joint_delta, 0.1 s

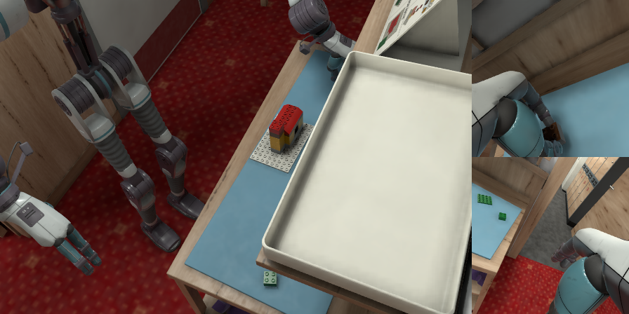R joints -32 66 30 136 49 -63 34, 428 -435 249, 1 1 -100, 100 1 1, 119, tips 21 -14 152, 30 130 154, 6 130 155. L joints 66 70 -86 110 30 -62 87, 616 426 119, 2 1 -100, -90 -44 -2, 12, tips 21 -34 153, 23 -80 155, 9 -54 81. Torso joints 568. Base. Camera 1047 -470 1096, -44 40 -80, 78 62 -12

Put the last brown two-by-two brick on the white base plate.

R500500501500500500500500t500500500i500500500 L510492499560494449515488t502481495i503518495m500499499 B500500500
